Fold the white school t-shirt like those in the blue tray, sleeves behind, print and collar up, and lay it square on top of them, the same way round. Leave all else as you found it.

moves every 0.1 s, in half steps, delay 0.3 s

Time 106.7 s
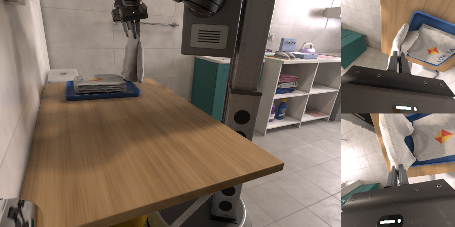C521 R446515546528595484410520461007e473433600 L459515515508595532410520461007e433442437

R463508485502500499500 L462508483
R466510485 L466510485
R469512486 L469510486
R471512487 L470512485
R471514487 L471514487e497504483
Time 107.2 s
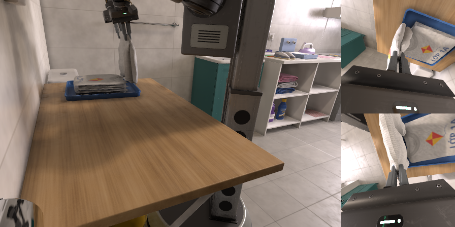C521 R437517542529594484410521461007e467435592 L450517511508594532410521461007e431445430

R470514488 L470514488
R469514486499502503500 L470514488
R471514487 L471516487499500503500
R471516487 L471516487
R472516489 L471514487
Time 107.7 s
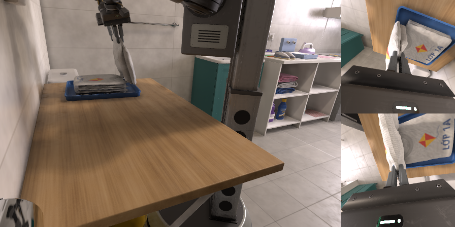C521 R429520539529595484410521461007e461437584 L442520508508595532410521461007e430447426

R472516489499500503500 L471516487
R472518489 L472516489
R472518489 L474518488
R472518489 L474518488499500503500
R474518488 L474518488
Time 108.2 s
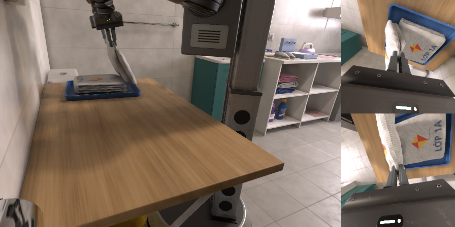C521 R422524536527595484410519462007e458440578 L435524505507595531410520461007e429450423

R474520488499500503500 L474520488
R474520488 L475520489498500501500
R473520490 L475520489499500503500
R475522489499500503500 L475520489
R475522489 L474522488499500503500
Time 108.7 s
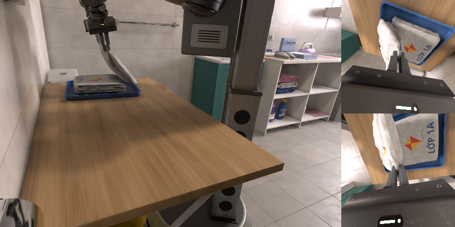C521 R415529533526595483410518461007e454444571 L428529502506595531410519461007e428453420

R475522489 L475522489
R476522491499502503500 L478522490
R478522490 L477522488499500503500
R479522492499500503500 L477522488
R478522490499500503500 L478522490499500503500
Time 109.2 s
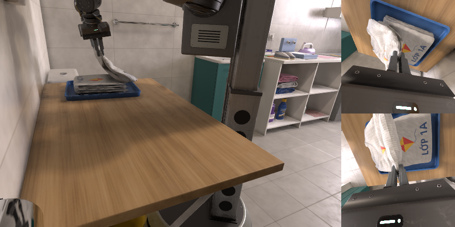C521 R409534530525595483409517461007e451449564 L422534500505595530410517461007e427456419

R475522489 L478522490499500503500
R478522490499500503500 L479522492
R479524492499500503500 L479522492498500504500e499504503
R479522492498500504500 L479522492
R479524492498500504500 L480522491498502504500
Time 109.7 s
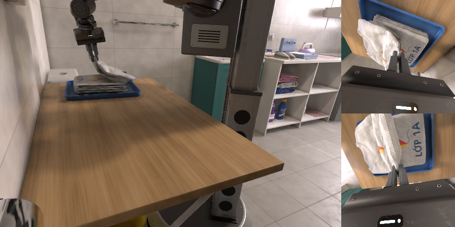C521 R403540528523596482409515461007e448454558 L417540497503595530409515461007e426460418

R480522491 L480522491
R480522491499500503500 L480522491499500503500
R482522492500500504500 L482522490499500503500
R483520494 L483520491499500503500
R485518495499502503500 L485518495499500503500
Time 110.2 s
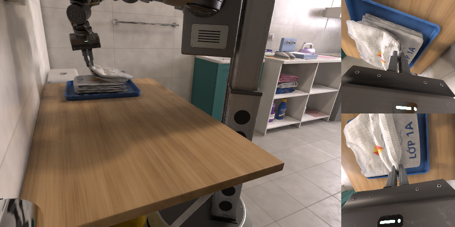C521 R398546526521596481409512461007e447460552 L411545495501596528409512461007e426462418

R484518493498502504500 L485518495499500505500
R484518493 L487518494
R487518494499500503500 L487518494
R487516494499500503500 L487516494499500503500
R486514497498500504500 L487516494
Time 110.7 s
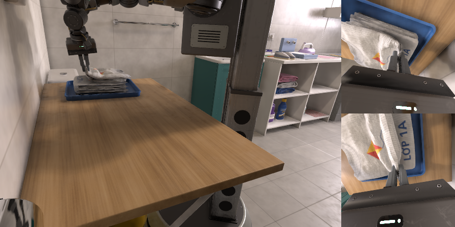C521 R394550524518596480408509461007e446466548 L407550493498596527408509461007e425465418

R488516495 L490514494498500504500
R490516494499500503500 L491514496
R490516494499500503500 L491514496499500503500
R489514497 L490514494499500503500
R491512496499500503500 L491514493
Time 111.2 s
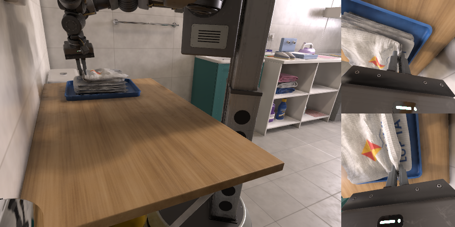C521 R391555523517596479408507461007e445471544 L404554492496596526408507461007e425468418

R493508497 L495508499499500503500
hold
L500498500
hold
hold
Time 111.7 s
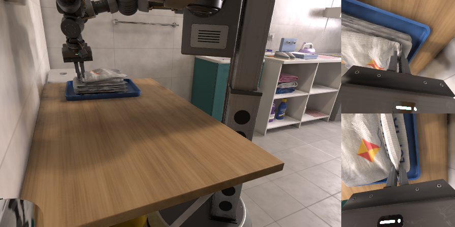C521 R389557522515596479408506460007e445475542 L402558491494596526408505460007e425470418

hold
hold
L500500500
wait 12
R497504499499500503500 L497504499498500501500
R495508499499500505500 L496508498498500504500
R495510499497502507500 L493510497497500507500
R495508499495500508510 L493508497496500509509
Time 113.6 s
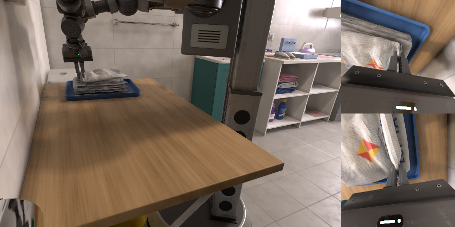C521 R389557522515596478408506460007e445475542 L402557491494596526408505460007e425470418

R493504497496500509508 L493504497496500509500
R491502496495500512519 L493500497496500509514
R490500494495500512500 L491498496495500512500
R488498495494500513517 L490498494494500513509
R488496495494500513500 L488496495494500513500e502482511
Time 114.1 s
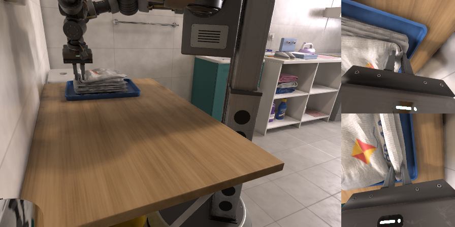C521 R388559521509597476408499460015e445474546 L401559490488597523408499460023e425470419

R488494495492500514505 L488494495494500513505e502482511
R487494494493500516500 L488494495495500515500
R485492495495500515500 L484494493493500516500
R483492491495500512500 L483496491494500513500
R482494492494500510500 L482494492494500510500
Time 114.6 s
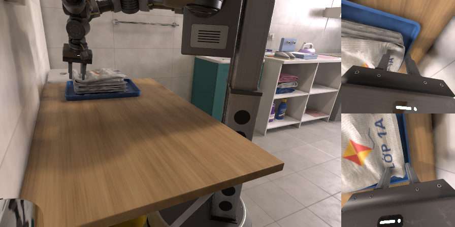C521 R385559520498596471409487461039e446473556 L398558489478596519409487461039e425467421

R480496491494500510500 L480496491496500509500
R480496491496500509500 L480494491496500509500
R480492491497500507500 L482494492497500507500
R483490491499500505500 L483490491497500507500
R485484495499500505500 L484484493
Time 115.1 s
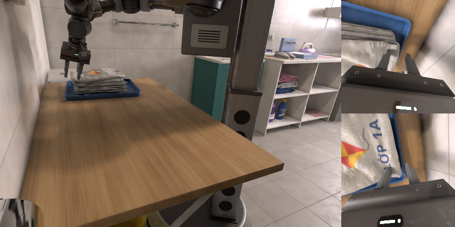C521 R380557518489594467411476462039e446472561 L393557487468594515411476462039e425466423

R490476494499500505500 L490474494499500505500
R495462499496500505500 L495462499499500505500
R501452502498500504500 L501454502
R507446503 L507448503498500504500
R511446503 L510444506
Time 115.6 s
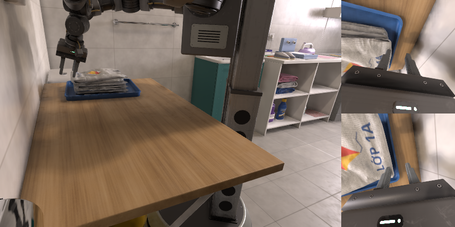C521 R377553516485593465412471462039e446472560 L390553486464592513412471462039e426464423

R512448505e510456524 L515448505e509458504
R516452507 L515454505e509460504
R516462507500500500500 L515462505
R513470506 L513470506
R508484502 L508484505
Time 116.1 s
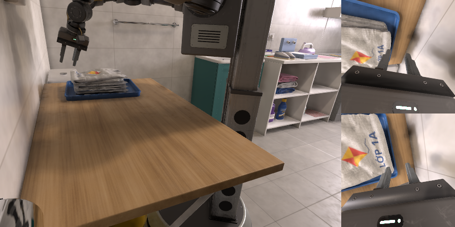C521 R378541517483592465413469462039e448463565 L392541486462592512413469462039e427455423

L503494501
hold
hold
hold
R510494506499500498505 L510494501501500497505
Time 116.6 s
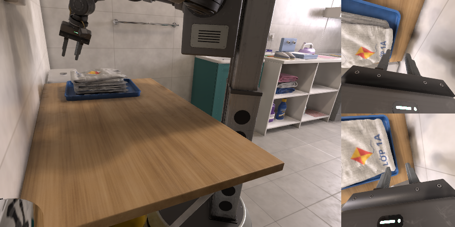C521 R381536518483592465413469462039e449458569 L394536487462592512413469462039e428450423

R518488510501502497511 L522488501502500496511
R524482516502502496500 L531484500501502495500
R528480516503500493507 L535482500501502495509
R533478520503500493500 L538478501503502493500
R536478521502502492508 L542476501503502493508
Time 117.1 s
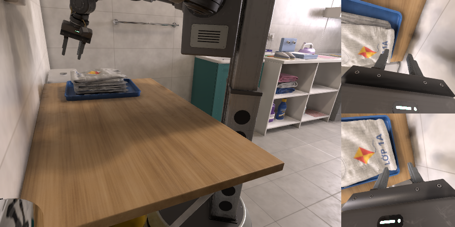C521 R383535519484592465412471463050e450457571 L396534487464592513412471462050e429450422

R539474523502502492500 L546476498504502491500
R540472525504502491509 L549474501504502491509
R543472526504502491500 L551472500504500491500
R543472526504502491509 L551470500504502491509e511474491
R546472526504502491500 L551470500503502489500
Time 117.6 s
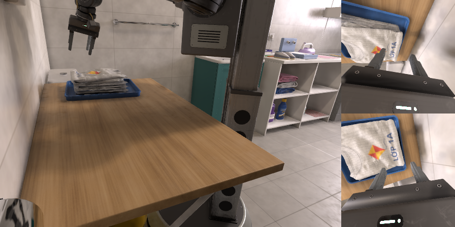C521 R391529525489594467410477463072e453452577 L406529487469594516410477463073e430446419

R544470527504500491508 L552470502504502491508
R544470527504500491500 L552472502502502492500
R542472524504502491508 L551474500502502492508
R539474523504502491500 L548474499504502491500
R537476522502502492506 L544476499504502491506
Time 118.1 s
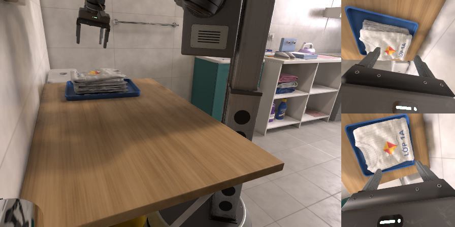C521 R402522531495595471408484464092e458445584 L419522488477595519408485464092e432441416

R536478521502502492500 L539478500502502492500
R532480518503502493504 L538480501502502492504
R526482517503500493500 L533482501
R523484515501500495500e511482507 L526484501502500496500
R514490508e509484504 L516490500501500497500
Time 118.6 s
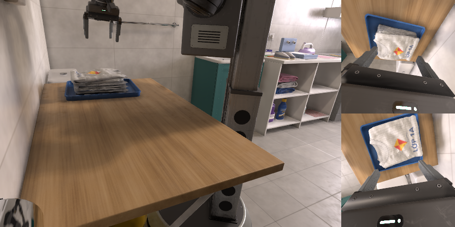C521 R411516537501596473407492465110e463441589 L430516487483596521407492465110e434437414

Re505490501
hold
hold
hold
hold
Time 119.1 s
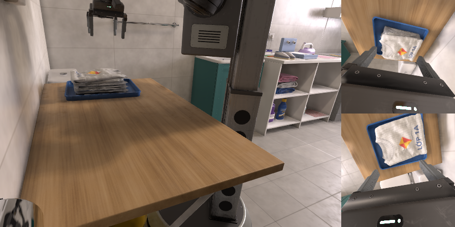C521 R415513539504596474406494466109e465437591 L435513487486596522406495465110e434435413

hold
hold
hold
hold
hold
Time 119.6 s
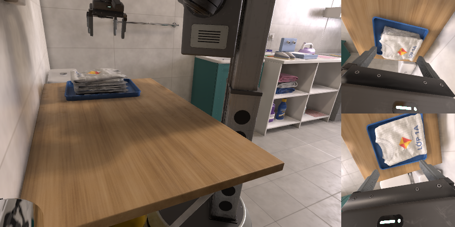C521 R415513539504596474406495466109e465437591 L435513488486596522406495465110e435435413

hold
hold
hold
hold
hold
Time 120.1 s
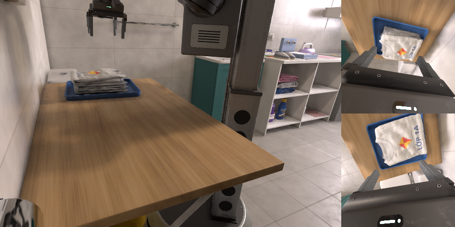C521 R415513539504596474406495466109e465437591 L434513488486596522406495465110e435435413

done
